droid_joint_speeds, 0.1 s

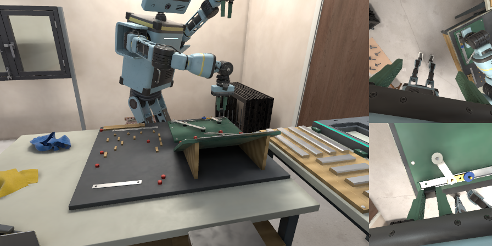R joints 93 31 -91 75 82 -80 95, 560 -202 92, -1 0 -100, -77 -64 0, 23. L joints 142 0 -87 46 -64 116 -126, 483 16 556, 0 0 -100, 0 -100 0, 110. Torso joints 482. Base. Camera 900 -1250 445, -44 82 -38, 88 47 0

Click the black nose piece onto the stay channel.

[-0.13, -0.13, -0.01, -0.23, -0.07, 0.12, -0.08, 1.00, 0.00, 0.00, 0.00, -0.01, 0.00, 0.00, 0.00, 0.00, 0.000, 0.000, 0.000, 0.00]
